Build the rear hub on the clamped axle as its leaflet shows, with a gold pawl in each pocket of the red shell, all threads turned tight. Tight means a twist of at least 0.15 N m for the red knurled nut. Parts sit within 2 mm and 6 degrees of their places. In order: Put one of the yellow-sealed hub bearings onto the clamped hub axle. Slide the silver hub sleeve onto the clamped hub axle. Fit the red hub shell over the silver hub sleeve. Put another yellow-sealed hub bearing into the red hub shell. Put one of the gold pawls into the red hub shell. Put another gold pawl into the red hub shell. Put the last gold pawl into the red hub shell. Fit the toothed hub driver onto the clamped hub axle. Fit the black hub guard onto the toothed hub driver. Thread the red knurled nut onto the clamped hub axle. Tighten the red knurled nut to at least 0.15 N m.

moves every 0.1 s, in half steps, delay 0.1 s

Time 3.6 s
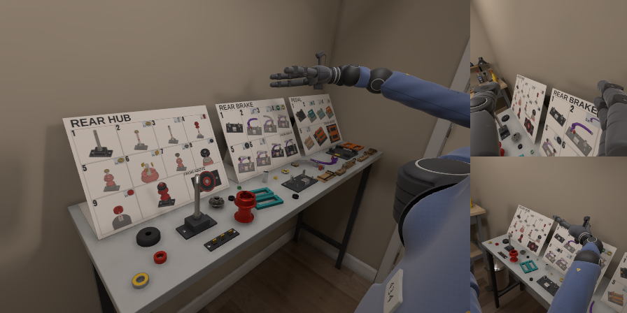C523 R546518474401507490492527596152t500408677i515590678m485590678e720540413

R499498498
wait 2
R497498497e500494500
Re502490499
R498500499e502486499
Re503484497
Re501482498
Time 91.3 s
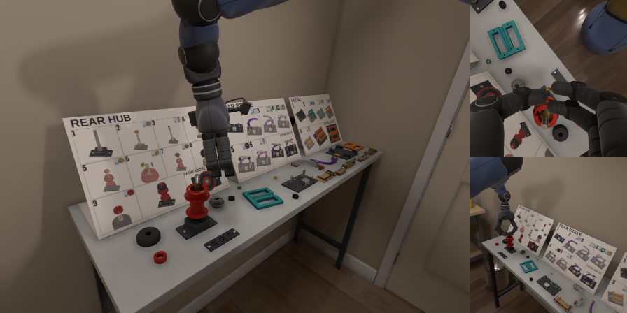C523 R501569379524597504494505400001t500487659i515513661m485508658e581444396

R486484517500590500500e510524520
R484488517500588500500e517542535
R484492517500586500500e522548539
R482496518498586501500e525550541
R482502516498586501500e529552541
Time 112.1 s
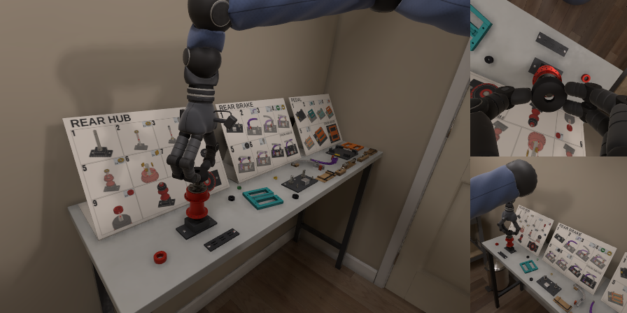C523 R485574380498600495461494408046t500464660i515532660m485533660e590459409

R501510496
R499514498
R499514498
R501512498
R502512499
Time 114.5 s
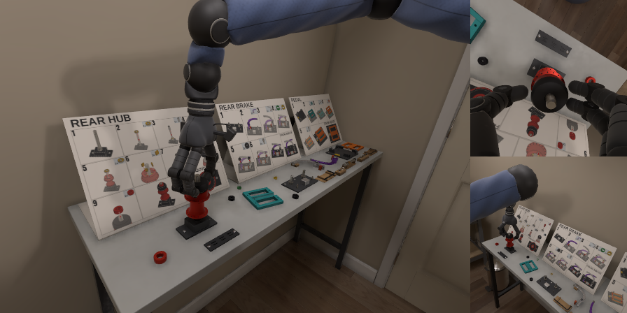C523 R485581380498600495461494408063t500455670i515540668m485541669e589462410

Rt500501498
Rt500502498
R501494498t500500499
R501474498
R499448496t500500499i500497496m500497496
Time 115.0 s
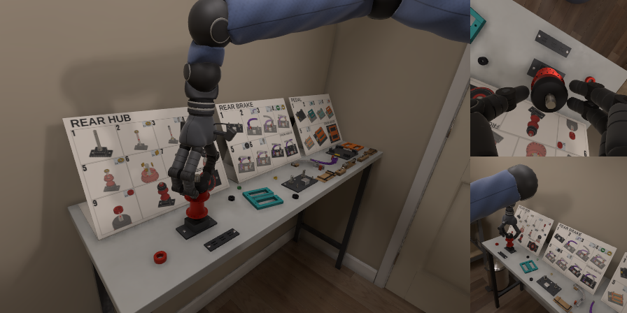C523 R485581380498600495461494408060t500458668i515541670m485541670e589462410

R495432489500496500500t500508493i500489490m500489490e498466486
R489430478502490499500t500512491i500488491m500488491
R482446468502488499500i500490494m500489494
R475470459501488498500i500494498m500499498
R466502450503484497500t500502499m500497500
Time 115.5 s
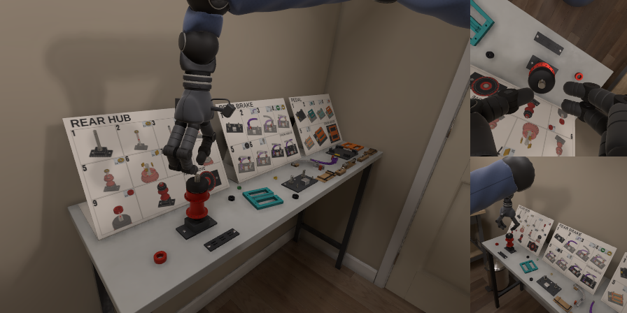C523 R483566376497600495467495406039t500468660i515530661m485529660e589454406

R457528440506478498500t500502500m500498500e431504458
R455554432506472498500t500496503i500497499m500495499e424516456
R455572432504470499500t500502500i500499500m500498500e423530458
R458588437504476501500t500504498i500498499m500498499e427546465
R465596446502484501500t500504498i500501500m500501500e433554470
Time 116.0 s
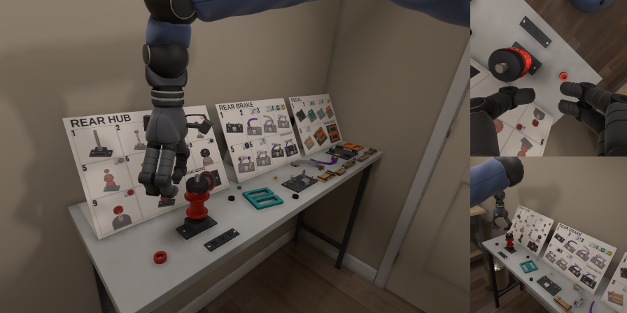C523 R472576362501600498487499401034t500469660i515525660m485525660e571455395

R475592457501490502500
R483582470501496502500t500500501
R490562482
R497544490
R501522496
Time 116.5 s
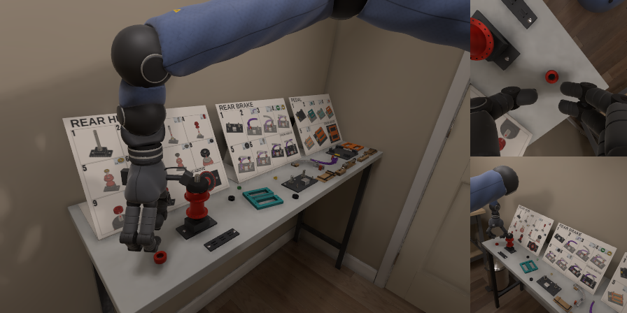C523 R466599352501600500495500400031t500473659i515526660m485526660e558468390

R501506496
hold
hold
R512506497501500502500
R522516496
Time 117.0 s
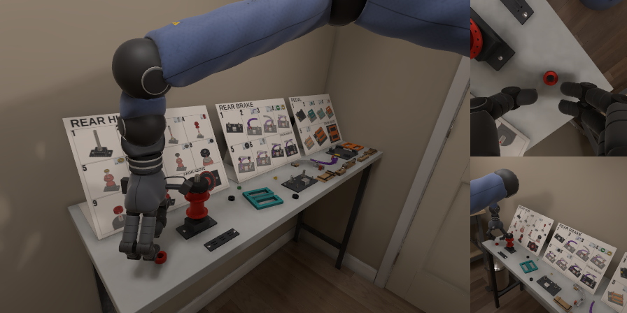C523 R465602351500600500495500400031t500473659i515526660m485526660e557470390

R524518495e504510507
R517516495
R511518495
R505524496
R501520498
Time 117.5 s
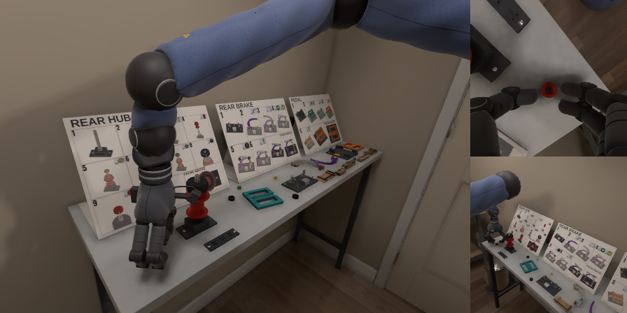C523 R470607351500600500495500400031t500473659i515526660m485526660e559472392

R499512498
R499506498
Rt500505500i500496501m500496501
R503500497t500510500i500490501m500489501
Rt500502499i500499500m500499500
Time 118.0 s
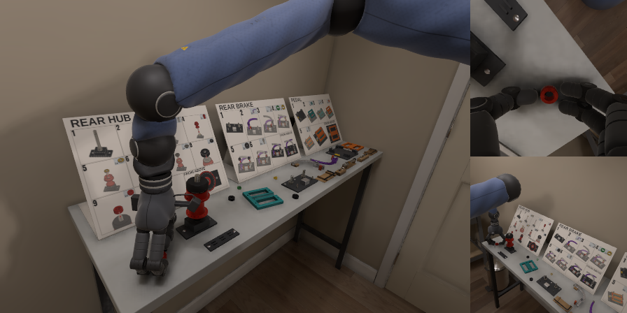C523 R469611351500600500495500400030t500473659i515525660m485526660e558475392

Rt500501500i500497500m500498500
Rt500497499i500499499m500498499
Rt500502499i500495499m500495499
Rt500505498i500494498m500493498
Rt500505500i500496500m500496500
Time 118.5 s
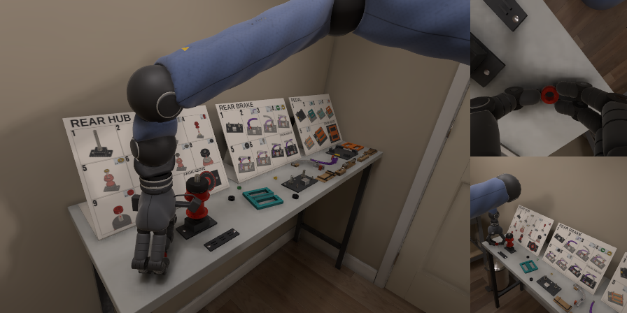C523 R470611351500600500495500400020t500477658i515519660m485520660e558475392

Rt500501500i500499500m500499500
Rt500504498i500497498m500497498
Rt500506497i500495497m500495497
R499492498t500506497
R501480498t500507497i500494497m500493497
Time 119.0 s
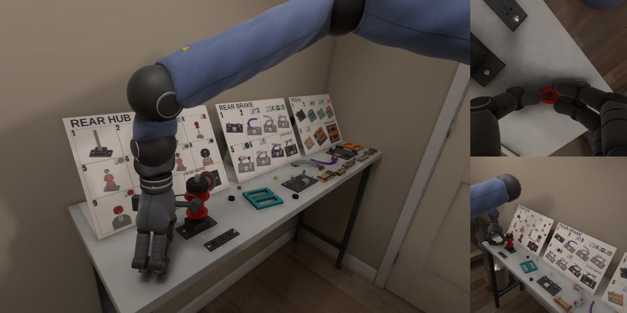C523 R470611351500600500495500400017t500479658i515518660m485519660e558475392

R502460499500494500500
R504444501500484500500
R504432501500462500500e510454493
R505432503502442499500e511442486
R506434505502426499500e513462496
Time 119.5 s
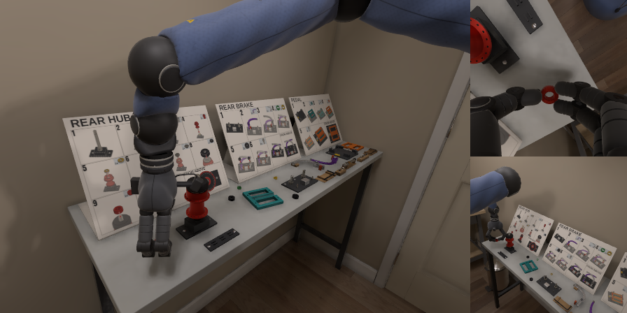C523 R470599352500600500514500401017t500479658i515518660m485519660e561468392

R506442507500418500500e518476505
R509448510500416500500
R509450508500414500500
R508454506502412499500
R509456508502412499500
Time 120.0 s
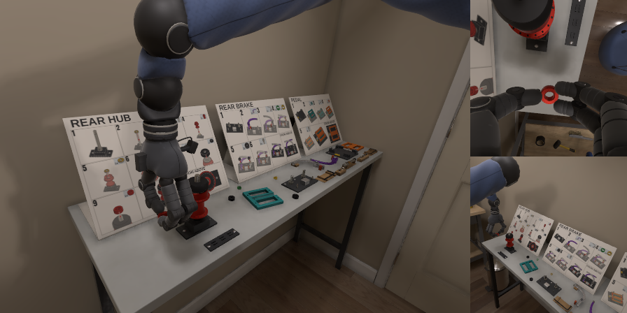C523 R472585354499600500578500438017t500479658i515518660m485519660e566456392

R509458510500412500500e514452483
R512460513500412500500
R514460512500412500500
R515462514502412499500
R513464517500412500500e516456485
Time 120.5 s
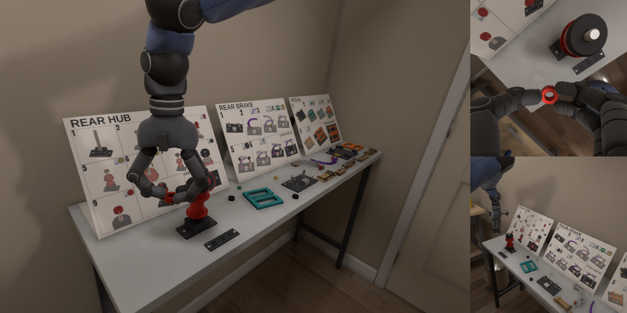C523 R475575358500600500599500513017t500479658i515518660m485519660e571443388

R516466518500412500500e517462489
R518466520500414500500e523486508
R519470523500418500500e524496516
R521476529500420500500e526514532
R524478531502420501500e529538550
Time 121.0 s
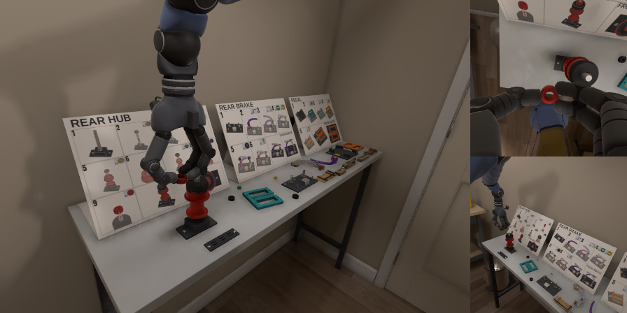C523 R479567364500600500561500579017t500479658i515518660m485519660e578435387

R529486535502422499500e533560563
R530490539500426500500e532550553
R531500541500436500500e529524533
R530506537502450499500e527506519
R526508532502468499500
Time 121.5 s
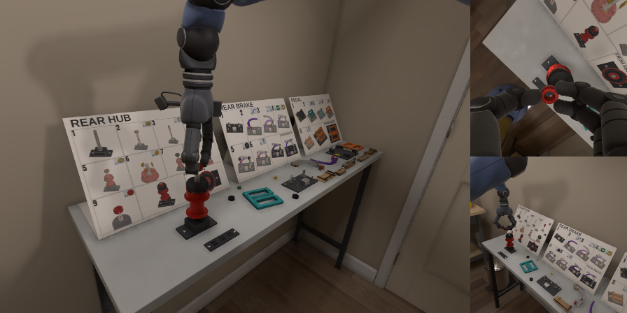C523 R486566375499600500501500600017t500479658i515518660m485519660e587443400

R523510529502482499500
R516506518502492499500
R508502506
R501496498500500500500
hold
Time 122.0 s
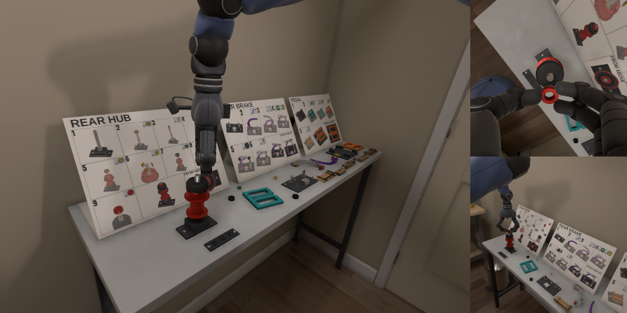C523 R490568380500600500488500599017t500479658i515518660m485519660e592444402

hold
hold
R488502495503498497500
R475506493507498494500
R472510492
R481508493
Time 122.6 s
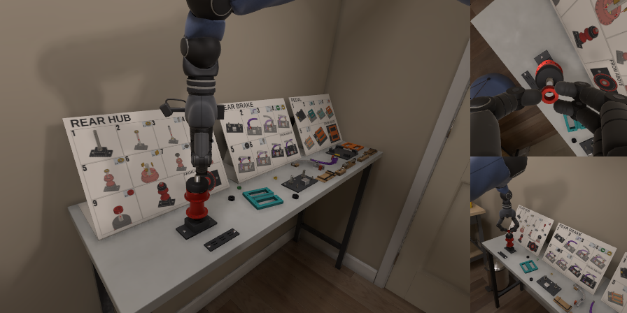C523 R487569379502600503487498599017t500479658i515518660m485519660e587444400

R495508497
R501506498
R501508498
R499508498
R499510498
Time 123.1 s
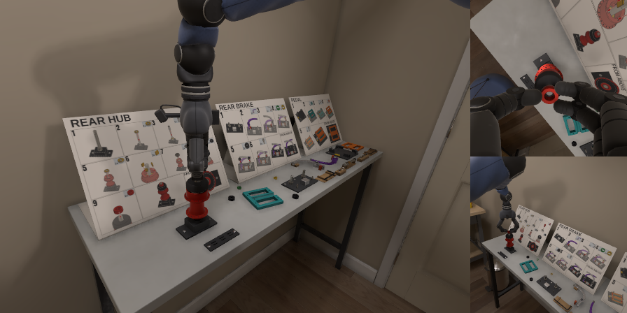C523 R485572379502600503488497599017t500479658i515518660m485519660e584445399

R501510498
R501508498
R501504498
hold
R501498496
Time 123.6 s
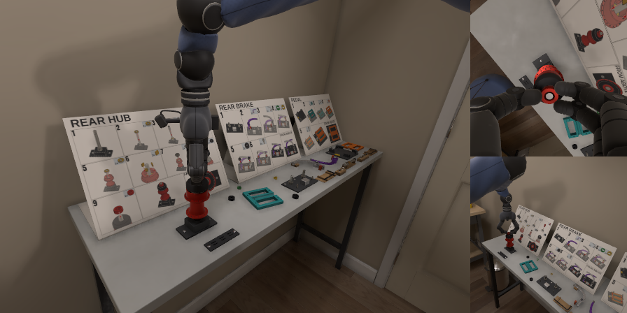C523 R485575379502600503487497599017t500479658i515518660m485519660e583447399

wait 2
R501498498500544500500i500493497m500491495
R499498498500588500500t500507497e496530514
R499500498500604500500
R499498498500604500500
R499498498500604500500
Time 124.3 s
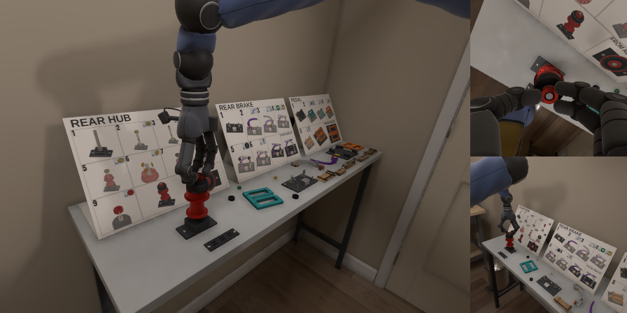C523 R485575379503600502536497593017t500479658i515518660m485519660e583451401

R499500498500604500500e500532515
R501500498500602500500
R501498498500602500500
R502498499499602498500
R502500499499600498500e505530515
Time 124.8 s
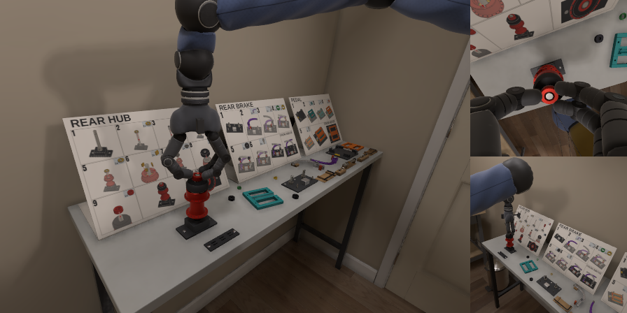C523 R485575380503600499596498526017t500479658i515518660m485519660e585459406

R502500499500598500500
R501500498500598500500
R502500499500598500500e506532515
R502500499500598500500
R503500497499598498500e505524511
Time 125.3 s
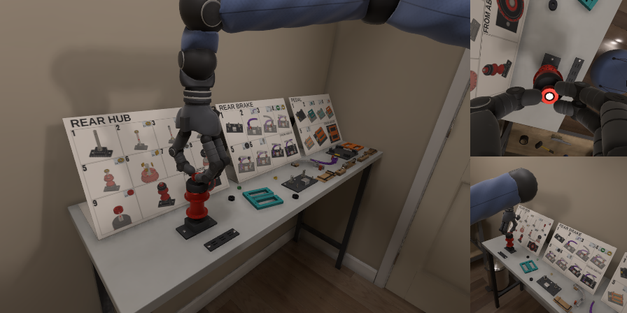C523 R485575380501600497580498440017t500479658i515518660m485519660e588466410

R503500497499598498500
R503500497500598500500
R503500497500598500500e505522509
R503500497500598500500
R503500497500598500500
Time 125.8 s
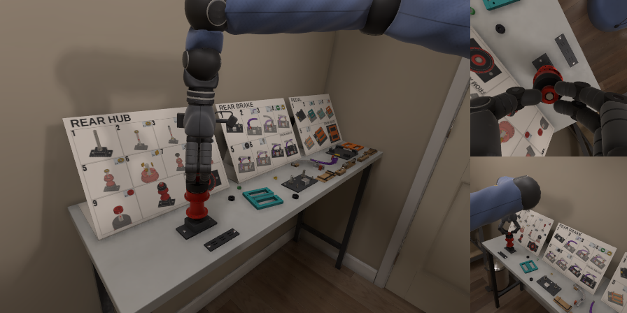C523 R485575380498600497504497400017t500479658i515518660m485519660e590471413

R503500497500598500500
R503500497499596498500e494516502
R503500497499592498500e494492495
R501500498500592500500e493484492
R501500498502594499500
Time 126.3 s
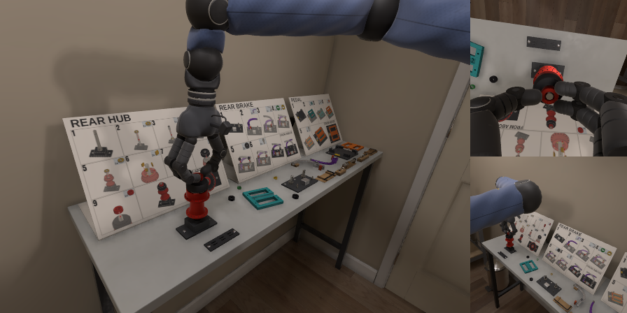C523 R486575380497600500426497433017t500479658i515518660m485519660e590473414

R501500498502596499500e491506497
R501500498500594500500e489486491
R501500498500592500500
R501500498500592500500e488504495
R501500498500594500500
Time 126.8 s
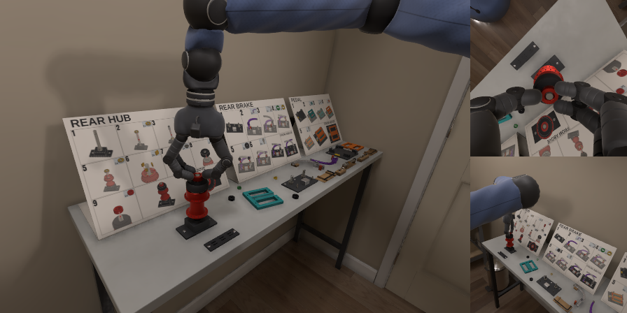C523 R485575379498600503401497512017t500479658i515518660m485519660e588470412

R501500498500592500500
R501500498500562500500e491512498
R501500498500526500500
hold
hold
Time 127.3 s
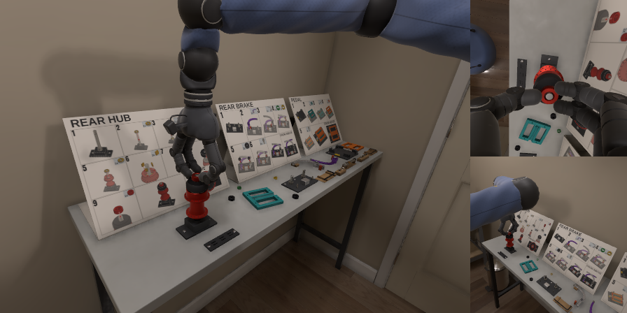C523 R485575379499600504427497568017t500479658i515518660m485518660e587472412

Rt500506498i500495498m500492496e497494497
R503500497499498498500t500502499i500498499m500497498
R503500497499496498500t500499500i500501500m500501500
R501500498500488500500t500498500i500502500m500502500
R501500498500456500500t500496500i500503500m500504500e501490498
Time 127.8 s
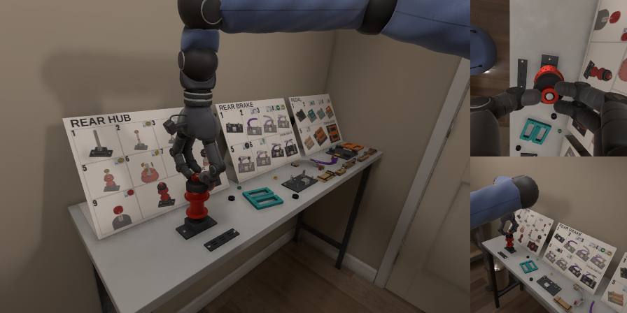C523 R485575379500600503426498568018t500478658i515518660m485519660e586471411

R504498499500420500500t500495500i500505500m500505500
R501496498501402502500
R503496497501400502500t500499500i500504500m500503500e509490502
R502496499501400502500
R502496499500402500500
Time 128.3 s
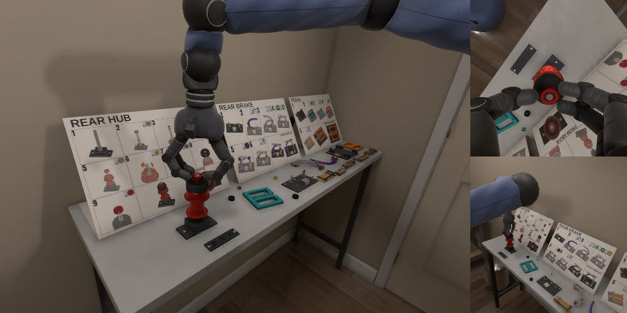C523 R486576379498600502400498508028t500473658i515523660m485524660e588468411

R501496498500402500500t500500501e503486497
R501496498500402500500
R499494498501402502500
R500496500501404502500e500484494
R500496500500404500500
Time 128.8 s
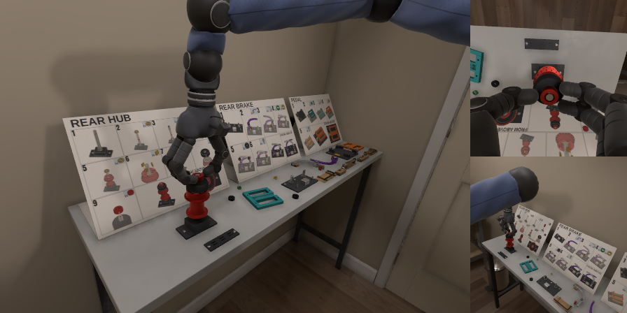C523 R486575379497600500432498427029t500473659i515525660m485525660e590464411

R499496498500402500500
R499498496500402500500e493484490
R499498498501402502500
R501496498500402500500e489478484
R501496498500402500500
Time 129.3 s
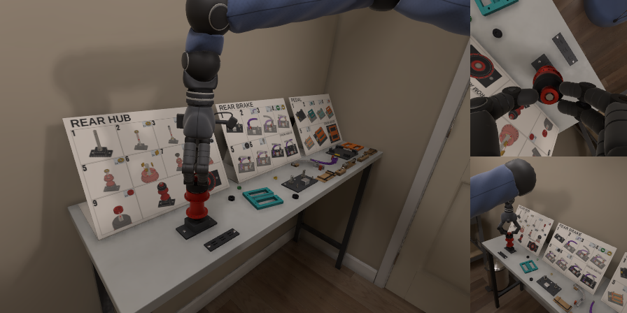C523 R485575380498600497514497401029t500473659i515525660m485525660e589458408

R499496496500402500500e484476480
R499498496501400502500
R499496496501398502500
R501496496501398502500e482472474
R501496496500398500500
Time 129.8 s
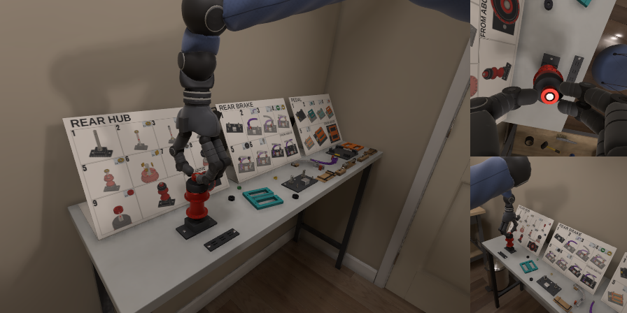C523 R485575380501600497587497450029t500473659i515525660m485525660e586451403

R501494496500398500500
R501498496500398500500e481472472
R501496498501396502500
R501496496501394502500
R503496495501392502500e484468467
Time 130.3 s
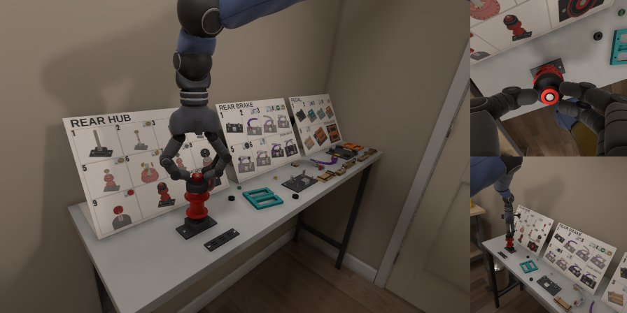C523 R485575380504600499591497541029t500473659i515525660m485525660e582441395

R500496494500394500500
R501496496500396500500
R501496498501398502500t500504500i500497500m500496500e494488485
R503498497501398502500t500503498i500498499m500498499e502498499
R503498497500400500500t500503500i500497500m500497500e502504506
